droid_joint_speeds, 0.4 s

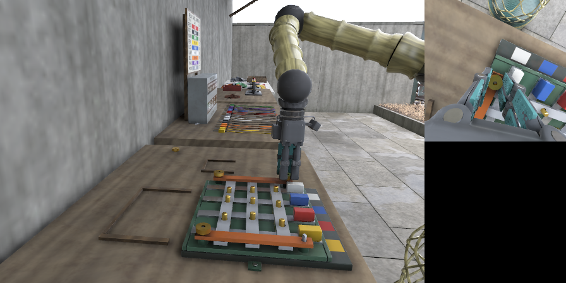R joints 115 40 56 124 96 65 -95, 594 -114 71, 0 -1 -100, 15 99 -1, 25. Torso joints 648. Base. Camera 907 664 373, -13 -96 -26, -99 13 1

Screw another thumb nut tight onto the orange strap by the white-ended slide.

[0.06, -0.03, -0.08, 0.00, 0.02, -0.06, 1.95, 1.00, 0.003, 0.000, 0.000, 0.000]
